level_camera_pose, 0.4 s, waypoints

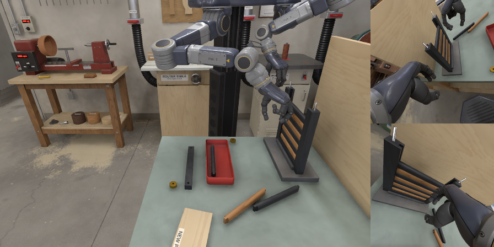R 310 365 716, 1 100 0, 95 -1 -31, 36, tips 15 22 124, 24 72 125, 7 72 126, -10 41 64, -21 39 58. L 398 331 994, 0 100 1, -44 0 90, 33, tips 15 -23 124, 23 -71 125, 6 -70 125, -10 -41 66, -22 -39 59. Base. Camera 578, -1 47 88, 100 3 0
R578591429501600500595499469036t500500500i500500500m500500500r500500500l500500500 L599583499500600501456500590033t500500500i500500500m500500500r500500500l500500500 B500500500

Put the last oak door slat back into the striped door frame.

R559611402500600500581500442036r500499502l501500501 L600583498500600501456499590034r500500499
